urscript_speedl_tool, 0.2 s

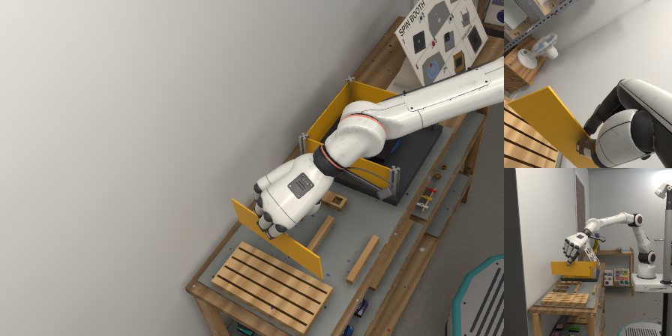R -90 919 653, -39 89 25, -72 -13 -68, 0, tips 22 58 176, 24 77 179, 9 64 89, -15 60 80, -31 60 72. Base. Camera 1159, -11 74 67, 99 15 0

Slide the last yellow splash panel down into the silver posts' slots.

speedl(in_tool([-0.010, -0.240, -0.026, 0.30, -0.11, 0.63]), a=5)
rq_move(254)
set_thumb([0.000, 0.000, 0.000])
set_index([0.000, 0.000, 0.000])
set_middle([0.000, 0.000, 0.000])
set_ring([0.000, 0.000, 0.000])
set_little([0.000, 0.000, 0.000])
set_base([0.000, 0.000, 0.00])
